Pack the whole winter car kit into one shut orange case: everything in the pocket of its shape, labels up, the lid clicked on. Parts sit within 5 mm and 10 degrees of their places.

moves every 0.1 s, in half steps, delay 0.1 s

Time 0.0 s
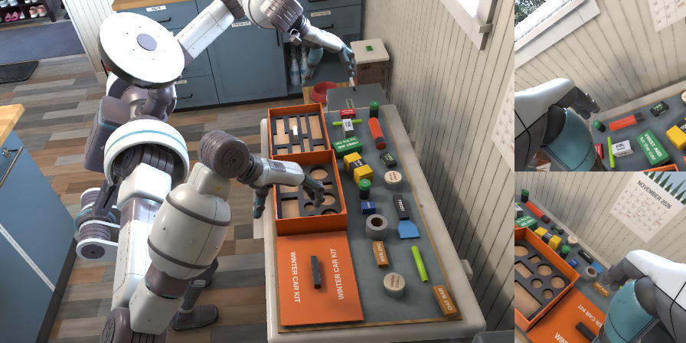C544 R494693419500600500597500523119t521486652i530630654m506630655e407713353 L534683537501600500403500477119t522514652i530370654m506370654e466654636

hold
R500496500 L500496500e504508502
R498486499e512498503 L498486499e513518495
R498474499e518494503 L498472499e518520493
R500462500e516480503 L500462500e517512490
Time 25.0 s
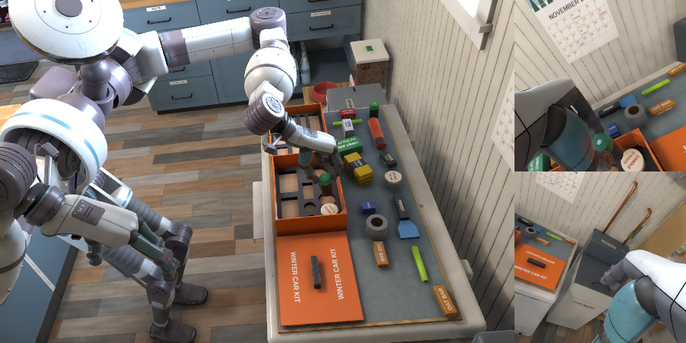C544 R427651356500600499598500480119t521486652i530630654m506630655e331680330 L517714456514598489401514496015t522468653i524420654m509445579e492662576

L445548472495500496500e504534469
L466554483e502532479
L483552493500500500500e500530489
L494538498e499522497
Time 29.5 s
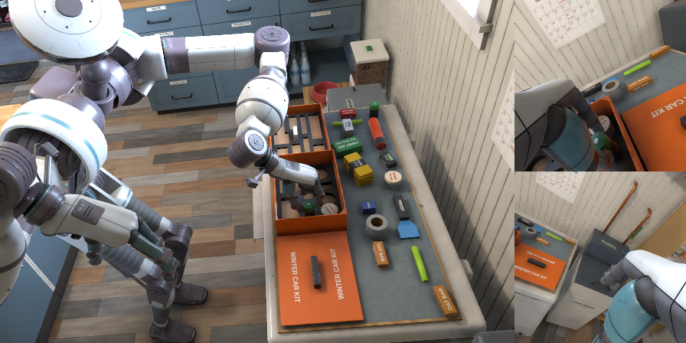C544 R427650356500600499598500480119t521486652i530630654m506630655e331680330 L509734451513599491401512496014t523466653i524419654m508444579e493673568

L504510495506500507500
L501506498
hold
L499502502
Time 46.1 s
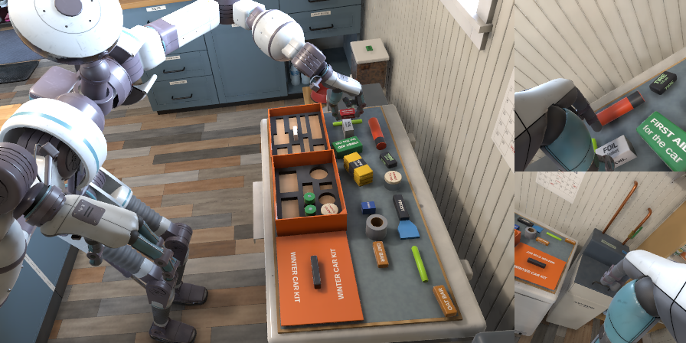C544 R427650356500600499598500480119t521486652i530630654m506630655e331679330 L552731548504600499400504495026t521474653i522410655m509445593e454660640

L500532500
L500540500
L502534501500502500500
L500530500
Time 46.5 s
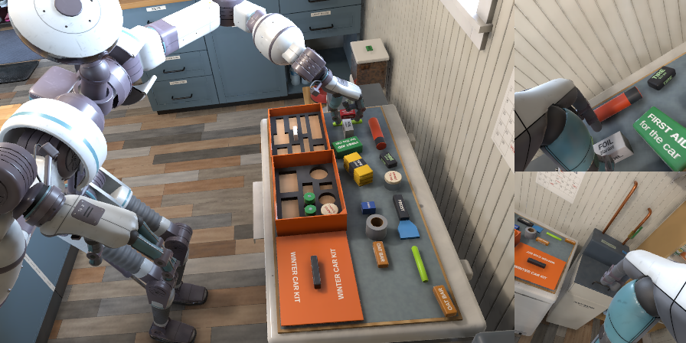C544 R427650356500600499598500480119t521486652i530630654m506630655e331679330 L552737548504600499400504495026t521474653i522410655m509445593e455663639

L500522500
hold
hold
L500500500
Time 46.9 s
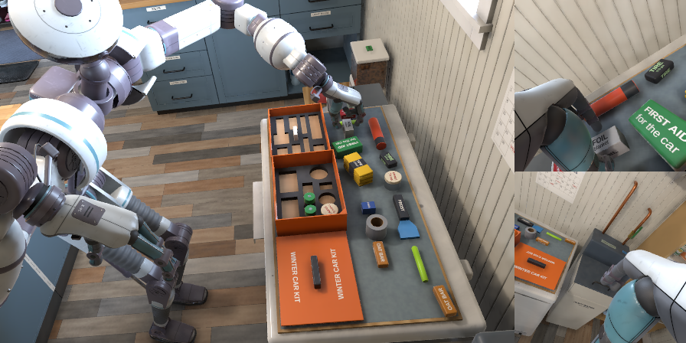C544 R427650356500600499598500480119t521486652i530630654m506630655e331679330 L552741548504600499400504496026t521474653i522410655m509445593e455664639

hold
Lt500498500i500501500
Lt500495500i500505500
hold
Lt500496500
Lt500496500i501505500
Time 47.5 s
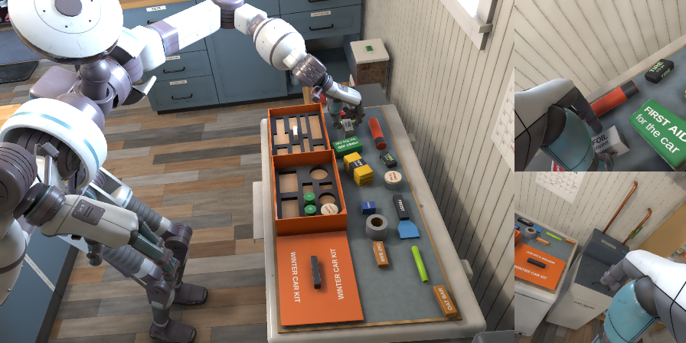C544 R427650356500600499598500480119t521486652i530630654m506630655e331679330 L552741548504600499400504496020t522470653i522414655m509445593e455664639

hold
Lt500496500i501504500
Lt500496500i500504500
Lt499500500i500501500
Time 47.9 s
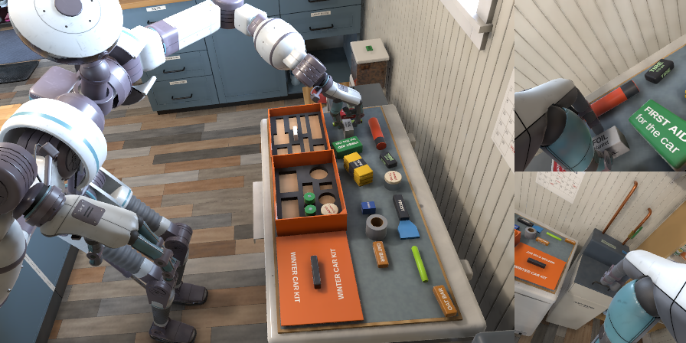C544 R427650356500600499598500480119t521486652i530630654m506630655e331679330 L552741548504600499400504496014t522466653i523418655m509445593e455664639

Lt500498499i500503499m500500499
Lt501495498i501506498m500500496
Lt501491498i501509498
L500498500i501507498m500500496
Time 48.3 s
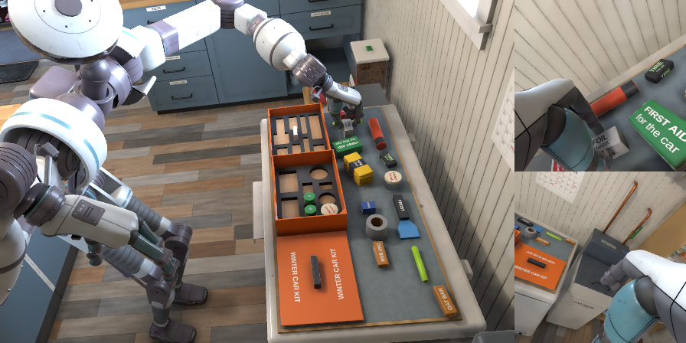C544 R427650356500600499598500480119t521486652i530630654m506630655e331679330 L552741548504600499400504496013t522466653i523420654m509445590e455664639

L500484500i501507498m500500496
L499468497i501508498m500500496e499486502
L497448492m500500496e503476499
L491434485m500500496e503474499
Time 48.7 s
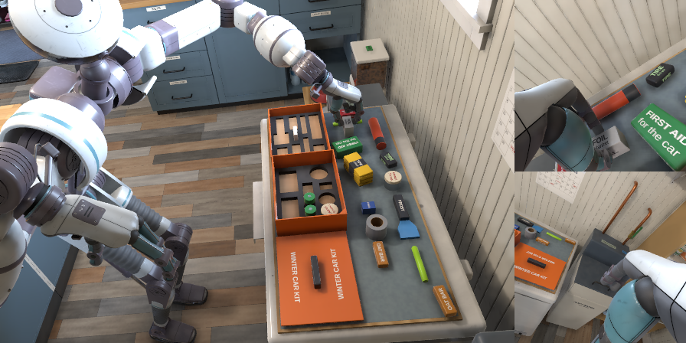C544 R427650356500600499598500480119t521486652i530630654m506630655e331680330 L552735548504600499400504496013t522466653i523420654m509445585e455661639

L482426471501500503500e506476496
L470430453498500504500t501492498m500500496e514476487
L463442434498500504500e522478479
L457456423498500506500m500500497e530482471
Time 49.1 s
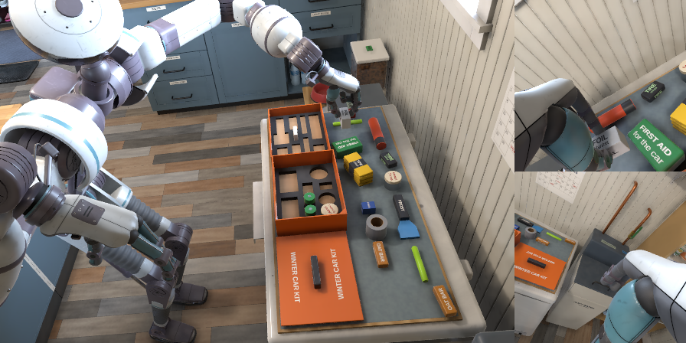C544 R427650356500600499598500480119t521486652i530630654m506630655e331679330 L546721539503600499400503496013t522466653i523420654m509445581e457657637

L452468414498500506500e539486460
L447482410499500506500e543490455
L447486406498500506500m500499499e545492450
L447492406498500506500e545494445
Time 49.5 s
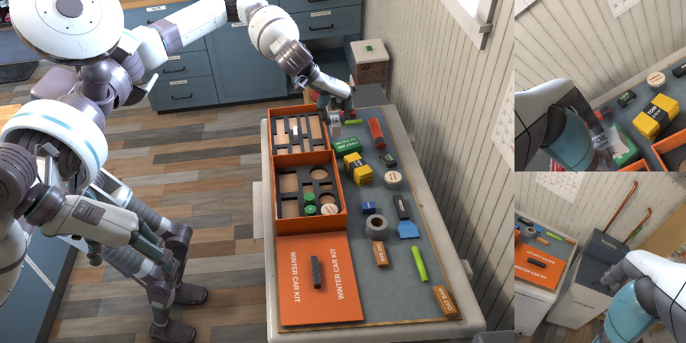C544 R427650356500600499598500480119t521486652i530630654m506630655e331679330 L535715519499600497400499496013t522465653i523420654m509445579e466654628

L446500407497502507500e546498439
L447500406e546496439
L444512407498500506500e547502431
L446512407498500506500e544504432
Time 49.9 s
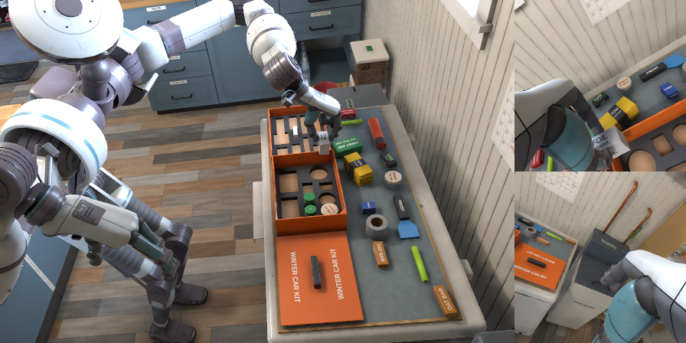C544 R427651356500600499598500480119t521486652i530630654m506630655e331680330 L523716499495600495400495496013t522465653i523420654m509444579e476654615

L451520412497500507500e541510429
L452534419497500507500e537518433
L464542437e528522445
L475550457e519528460
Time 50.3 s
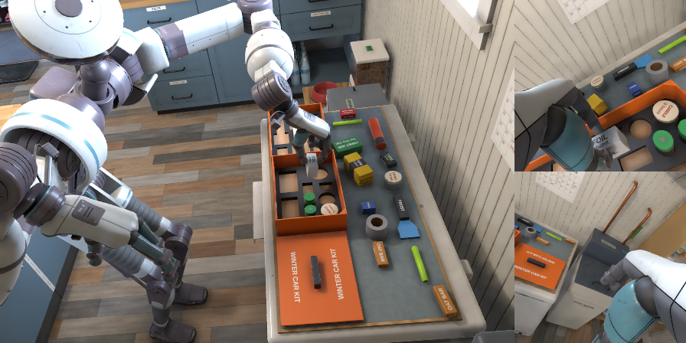C544 R427651356500600499598500480119t521486652i530630654m506630655e331679330 L514723482491599494400491496013t522465653i523420654m509444579e484657601

L486548477e510528476
L493540491e504522491
L498524499497500501500e499510502
Le498504504
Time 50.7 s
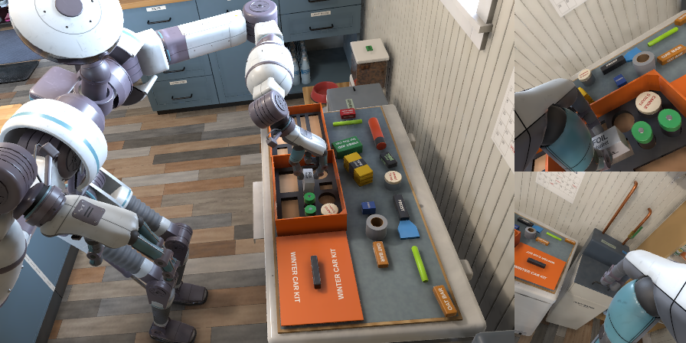C544 R427651356500600499598500480119t521486652i530630654m506630655e331680330 L512731479491599493401490496013t522465653i523420654m509444579e485661597

hold
hold
L500512500
L500524500502502501500
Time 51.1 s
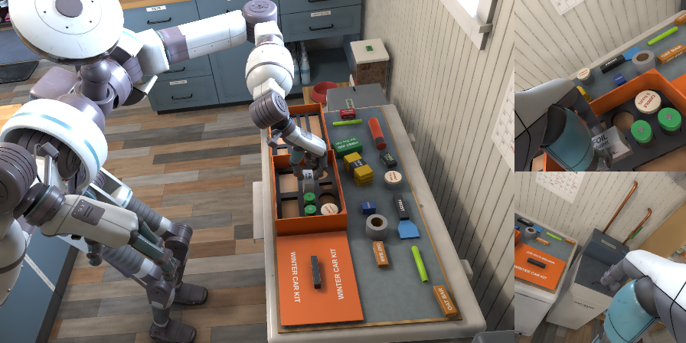C544 R427650356500600499598499480119t521486652i530630654m506630655e331680330 L512732479491599492401490496013t522465653i523420654m509444579e485662598

L500522500
L500512500
L503504503
L506502507
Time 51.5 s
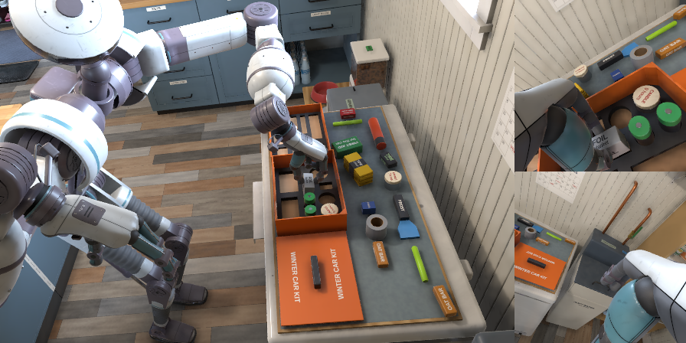C544 R427650356500600499598500480119t521486652i530630654m506630655e331680330 L512735479490599493401490497013t522465653i523420654m509444579e485664597

L501502503503500493500
L493508497506500485500
L490512493508500482500
L490514493509500484500
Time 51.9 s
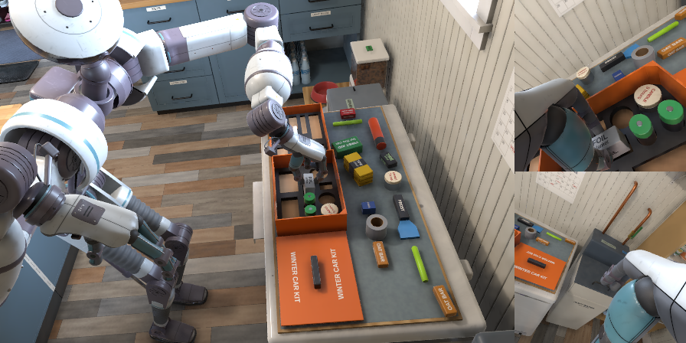C544 R427650356500600499598500480119t521486652i530630654m506630655e331680330 L512737479498600497400498497013t522466653i523420654m509444579e486665595

L492514494507500490500
L495512496
hold
hold
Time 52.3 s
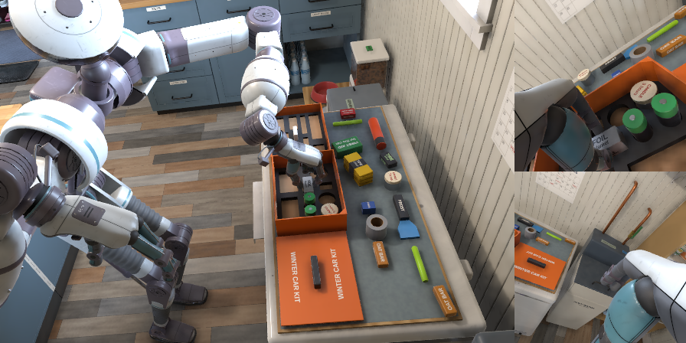C544 R427650356500600499598500480119t521486652i530630654m506630655e331680330 L511739479503600500400503497013t522466653i523420654m509444579e487666592

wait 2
L500500500t500496499i501504499
Lt500499500i500501500e501492498
Lt500501500i500499500
hold
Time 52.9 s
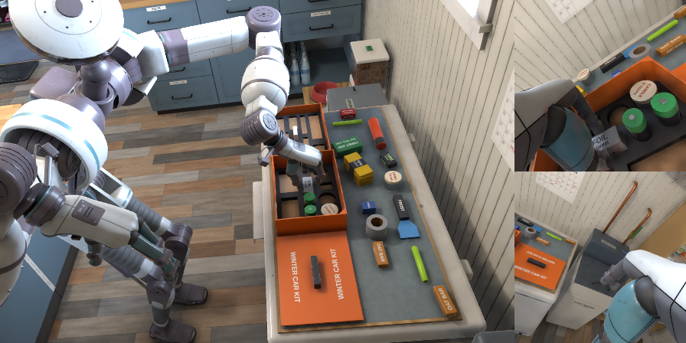C544 R427650356500600499598500480119t521486652i530630654m506630655e331680330 L511739479503600500400503497014t522466653i523419654m509444579e487665592

Lt500501500i500499500
Lt500501500i500499500
Lt500505500i499495500m500500501
Lt500506500i499494500m500501506
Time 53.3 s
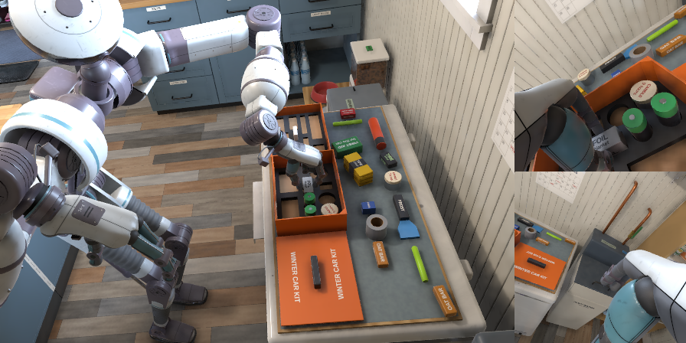C544 R427650356500600499598500480119t521486652i530630654m506630655e331680330 L511739479503600500400503497017t522468653i523418654m509444579e487665592

Li499494500m500502509
Lt500502500m500502509
Lm500500507
Lm499499505
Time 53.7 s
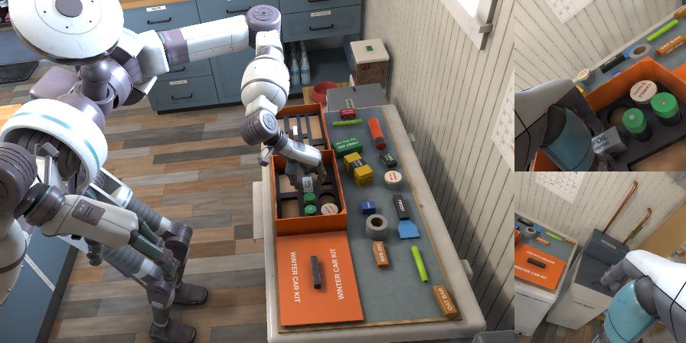C544 R427650356500600499598500480119t521486652i530630654m506630655e331680330 L511739479503600500400503497024t522473653i522411655m509446588e487665592

L500490500m500500503
L500476500m500500502
L505458498500504500500
L511446494503512499500
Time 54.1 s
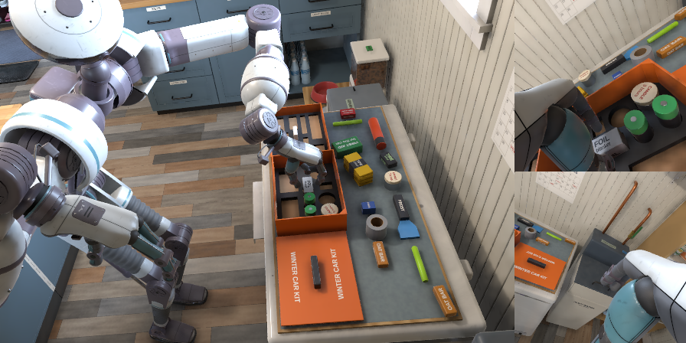C544 R427650356500600499598500480119t521486652i530630654m506630655e331680330 L511736479503600500400503497025t522473653i522411655m509446592e487663593

L520446489504522500500e498458510
L528460486504528500500
L533470484505534498500
L535480484507536499500
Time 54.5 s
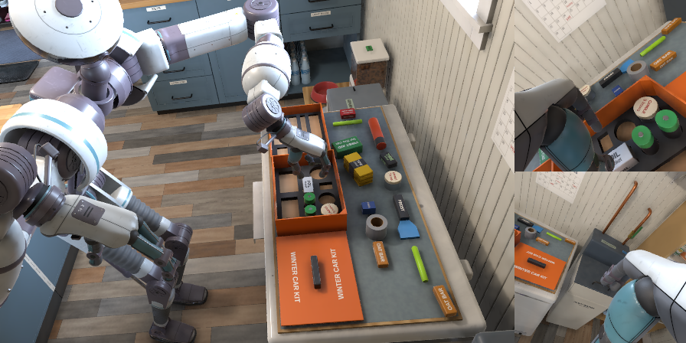C544 R427650356500600499598500480119t521486652i530630654m506630655e331680330 L515726476504600502401503514025t522473653i522411655m509446592e486656594

L533486484505536498500
L534492482505536498500e497486507
L534496482505536498500e498486506
L534496482503536497500e498490506
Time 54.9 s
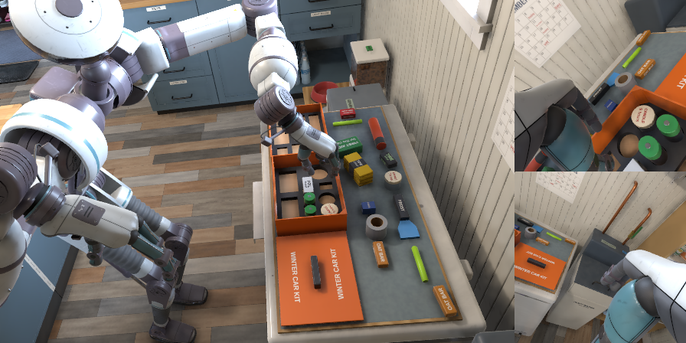C544 R427650356500600499598500480119t521486652i530630654m506630655e331679330 L523723473507600507409503540025t522473653i522411655m509446592e486653595

L532500481503536497500e498496504
L534500482504538495500e499496502
L534500482504538495500e500494500
L533502484503536497500e501496498
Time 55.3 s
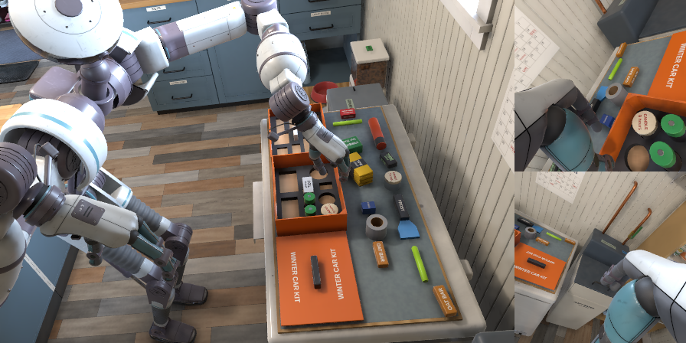C544 R427650356500600499598500480119t521486652i530630654m506630655e331680330 L530722469511599508423504564025t522473653i522411655m509446592e486651595

L533500484502536496500e501498498
L531500483502536494500e502498496
L530502485502536494500e502498494
L533498484502536494500e504492486
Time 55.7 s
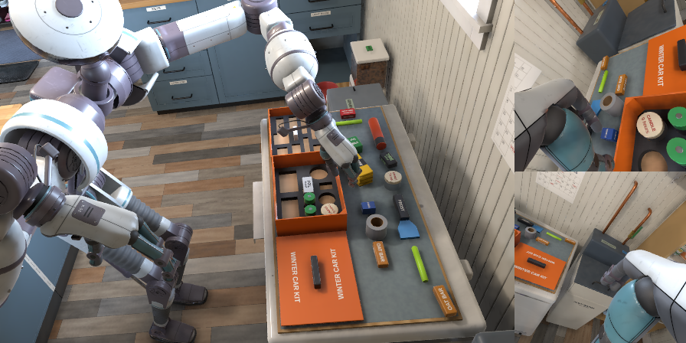C544 R427650356500600499598500480119t521486652i530630654m506630655e331680330 L537722465517598507443504582025t522473653i522411655m509446592e487650593

L533502484502538494500
L533502484502538494500
L530510485502536496500
L533506484500536496500
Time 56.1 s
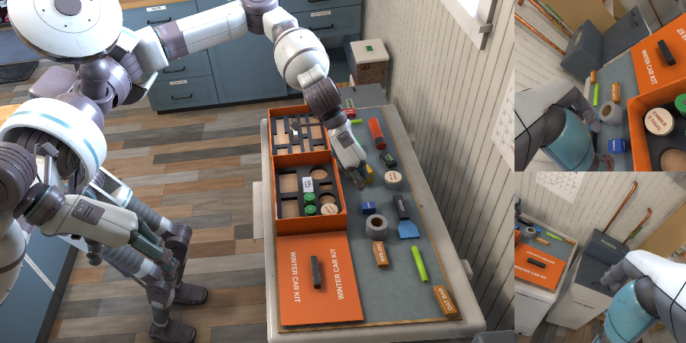C544 R427651356500600499598500480119t521486652i530630654m506630655e331679330 L545723462522597504467503594025t522473653i522411655m509446592e488651590

L532512486499534493500
L527520488499532493500
L522528490500526496500e507526483
L516534494501518498500
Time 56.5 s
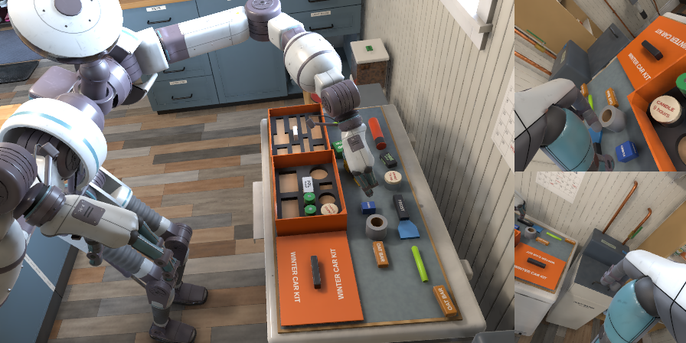C544 R427650356500600499598500480119t521486652i530630654m506630655e331680330 L551726459527596498491505599025t522473653i522411655m509446592e489656586

L508530497501510498500
L503514497
hold
hold
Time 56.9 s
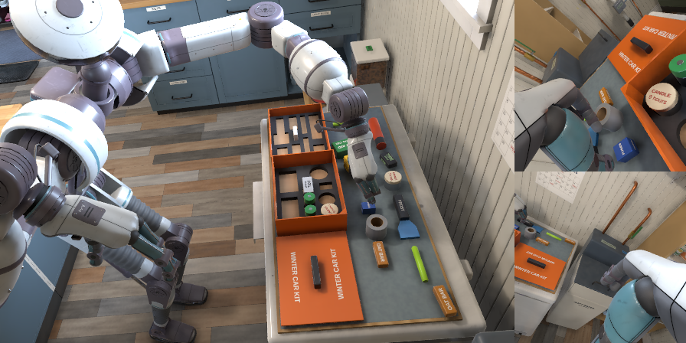C544 R427650356500600499598500480119t521486652i530630654m506630655e331680330 L553731458528596497497504600025t522473653i522411655m509446592e490659585

hold
L500522500
L500544500
L497556501
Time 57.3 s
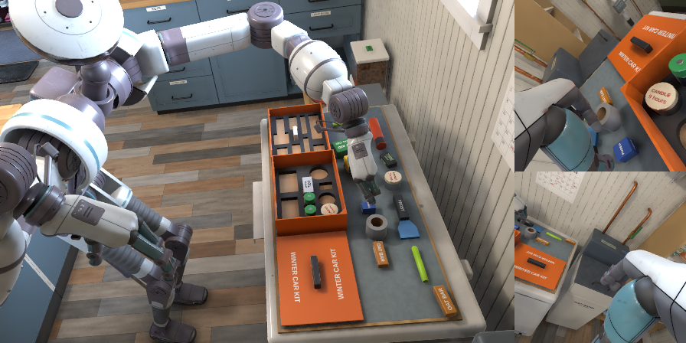C544 R427650356500600499598499480119t521486652i530630654m506630655e331680330 L553734458528596497497504600025t522473653i522411655m509446592e490662584

L500548500498498499500e499520497
L498540499e499516497
L500528500498500499500e498512499
L497520501
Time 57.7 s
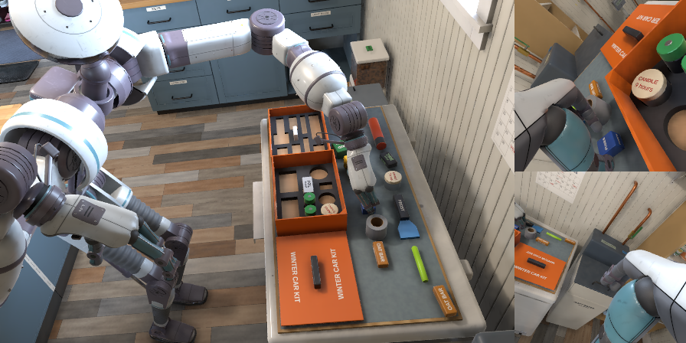C544 R427650356500600499598500480119t521486652i530630654m506630655e331679330 L553743458528596496496505600025t522473653i522411655m509446592e490666584

hold
hold
hold
Lt500499500i500501500
Lt500496500i501504500
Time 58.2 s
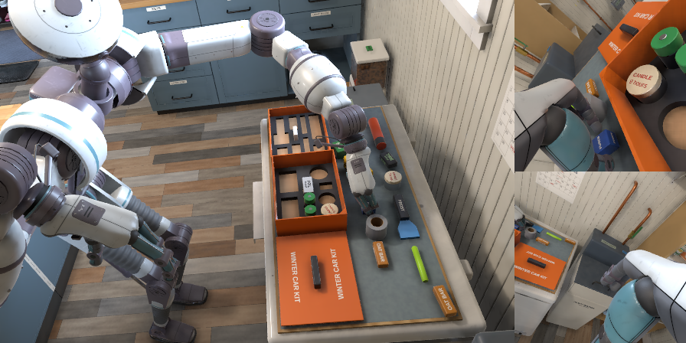C544 R427650356500600499598500480119t521486652i530630654m506630655e331679330 L553745458528596496496505600024t522473653i522411655m509446592e490666584

hold
Lt500496500i501504500
Lt500497500i500504500
Lt500497500i500504500
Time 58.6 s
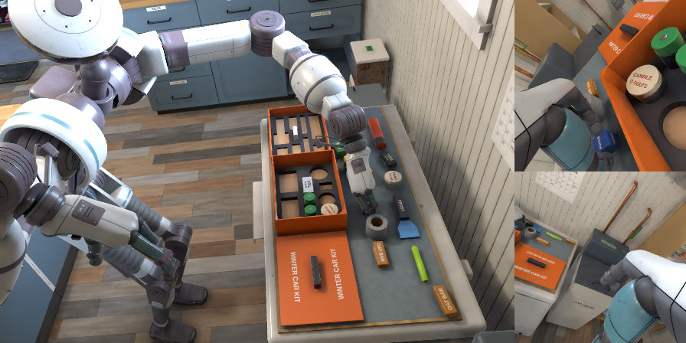C544 R427650356500600499598500480119t521486652i530630654m506630655e331679330 L553745458528596496496505600018t522469653i523415655m509446592e490666584

Lt500497500i500504500
Lt499497500i500504500
Lt499497500i500504500
Lt499496500i500504500
